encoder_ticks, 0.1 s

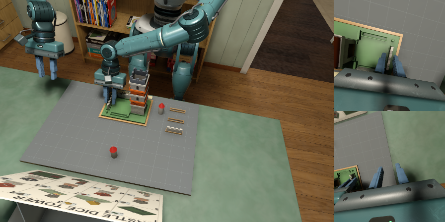R joints 101 73 -124 113 -116 51 51, 458 -353 957, 38 0 -92, 0 -100 0, 34. L joints 74 -16 -115 66 -117 66 95, 426 -145 843, 31 0 -95, 0 -100 0, 20. Torso joints 484. Base. Camera 982 109 1520, -64 -2 -77, -16 98 10
3197,2874,633,3339,732,2627,2629,34,2885,1867,740,2801,719,2794,3133,20,484,0,0,2048

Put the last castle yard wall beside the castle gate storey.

3197,2874,633,3339,732,2627,2629,34,2904,1873,752,2824,727,2808,3137,20,484,0,0,2048
